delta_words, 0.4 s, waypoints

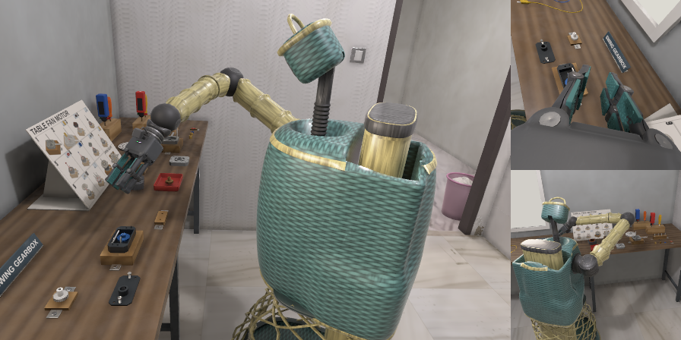R -344 430 897, -41 63 -66, -85 0 52, 30. Base. Camera 1397, 2 38 92, 100 -6 0

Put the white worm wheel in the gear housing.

R left 20 down 58 near 133 tipaway 1 ccw 4 B500500500
